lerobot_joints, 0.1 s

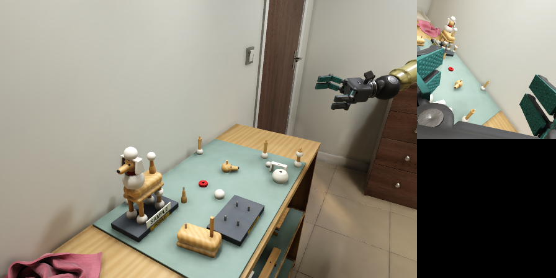R joints 129 67 45 139 -30 23 109, 642 -116 302, 69 73 -5, 70 -64 31, 112. Torso joints 577. Camera 385 875 549, 55 -72 -42, -79 -61 2
{"j1.pos": 128.9, "j2.pos": 66.9, "j3.pos": 44.8, "j4.pos": 139.2, "j5.pos": -30.2, "j6.pos": 23.5, "j7.pos": 108.6, "grip.pos": 100, "t1.pos": 576.7}

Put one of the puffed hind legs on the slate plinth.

{"j1.pos": 127.3, "j2.pos": 65.6, "j3.pos": 47.4, "j4.pos": 138.7, "j5.pos": -21.1, "j6.pos": 27.3, "j7.pos": 103.9, "grip.pos": 100, "t1.pos": 575.2}
